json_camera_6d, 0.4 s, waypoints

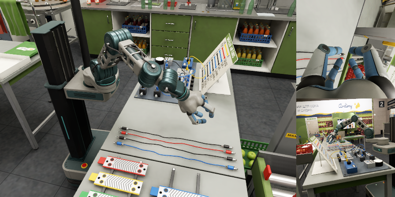R 251 71 913, 68 52 52, 62 -2 -78, 35, tips 0 -27 158, 27 0 157, 0 27 157, -27 0 158. Base. Camera 1584, -1 -81 -59
{"arm": {"position": [0.251, 0.071, 0.913], "rotation": [0.399, -0.851, 0.342, 0.620, -0.024, -0.784], "gripper": 0.035, "thumb": [0.000, -0.027, 0.158], "index": [0.027, 0.000, 0.157], "middle": [0.000, 0.027, 0.157], "ring": [-0.027, 0.000, 0.158]}, "base": [0.000, 0.000, 0.000]}

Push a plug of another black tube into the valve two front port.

{"arm": {"position": [0.309, 0.164, 0.839], "rotation": [0.564, -0.815, 0.137, 0.219, -0.013, -0.976], "gripper": 0.036, "thumb": [0.000, -0.028, 0.157], "index": [0.027, 0.000, 0.157], "middle": [0.000, 0.028, 0.157], "ring": [-0.027, 0.000, 0.158]}, "base": [0.000, 0.000, 0.000]}
